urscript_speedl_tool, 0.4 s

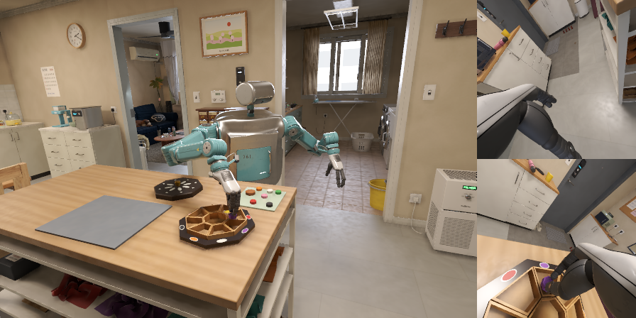R -36 411 798, -1 100 1, 43 1 -90, 2, tips 15 35 125, 16 59 126, 7 45 63. L 490 521 1322, -6 98 18, -28 -19 94, 96, tips 15 12 123, 21 -106 124, 4 -106 125. Base. Camera 1337, -1 28 96, 100 4 0

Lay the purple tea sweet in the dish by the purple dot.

speedl(in_tool([-0.014, 0.024, 0.015, 0.00, 0.01, -0.04]), a=5) # right
rq_move(254) # right
set_thumb([0.000, 0.000, 0.000]) # right
set_index([0.000, 0.000, 0.000]) # right
set_middle([0.000, 0.000, 0.000]) # right
speedl(in_tool([0.000, 0.000, 0.000, 0.00, 0.00, 0.00]), a=5) # left
rq_move(0) # left
set_thumb([0.000, 0.000, 0.000]) # left
set_index([0.000, 0.000, 0.000]) # left
set_middle([0.000, 0.000, 0.000]) # left
set_base([0.000, 0.000, 0.000])
